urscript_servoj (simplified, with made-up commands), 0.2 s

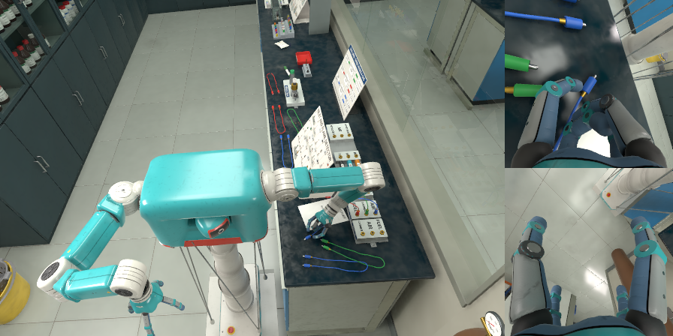R joints 86 40 -46 103 99 -115 -8, 401 -120 1290, 0 0 -100, 0 100 0, 126, tips 0 -73 123, 72 0 123, 0 72 123, -72 0 123. L joints -14 87 -99 102 -132 -47 -35, -50 410 878, 35 -62 -70, 36 -61 71, 0, tips 0 -17 97, 20 0 123, 0 17 69, -20 0 123. Torso joints 615. Base. Camera 731 227 2226, -67 -5 -74, 3 100 -8
right: servoj([1.4978, 0.6944, -0.8087, 1.7890, 1.7297, -2.0042, -0.1333])
right: rq_move(0)
right: set_thumb([0.000, -0.073, 0.123])
right: set_index([0.072, 0.000, 0.123])
right: set_middle([0.000, 0.072, 0.123])
right: set_ring([-0.072, 0.000, 0.123])
left: servoj([-0.2427, 1.5216, -1.7214, 1.7741, -2.3032, -0.8278, -0.6141])
left: rq_move(255)
left: set_thumb([0.000, -0.017, 0.097])
left: set_index([0.020, 0.000, 0.123])
left: set_middle([0.000, 0.017, 0.069])
left: set_ring([-0.020, 0.000, 0.123])
set_torso([0.615])
set_base([0.000, 0.000, 0.0000])

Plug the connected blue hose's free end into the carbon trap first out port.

left: servoj([-0.2363, 1.4894, -1.7182, 1.7435, -2.3053, -0.8172, -0.6097])
left: set_thumb([0.000, -0.023, 0.085])
left: set_middle([0.000, 0.018, 0.079])
set_base([0.000, 0.000, 0.0002])
